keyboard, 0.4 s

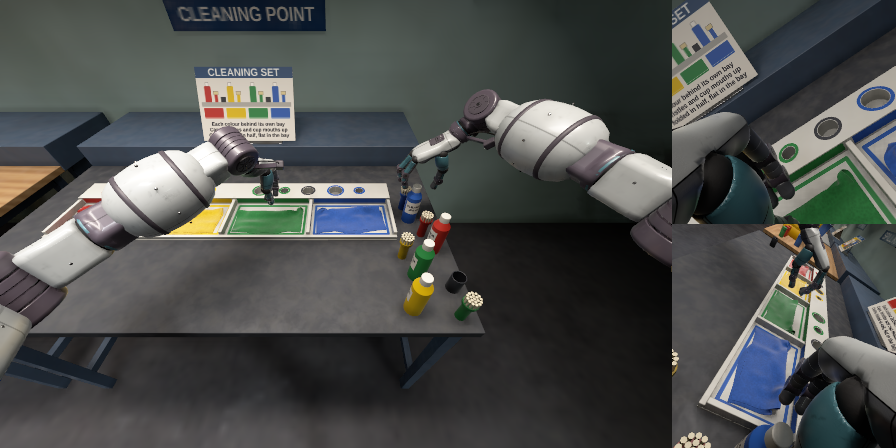R 272 466 638, 0 100 0, -99 0 12, 69, tips 21 13 153, 30 103 155, 5 103 154. L -211 499 616, 0 100 0, 1 0 -100, 19, tips 21 -38 154, 30 -78 155, 6 -78 155. Base. Head 0 46. Camera 634, 0 72 70, 100 0 0

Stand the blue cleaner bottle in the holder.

R> f10
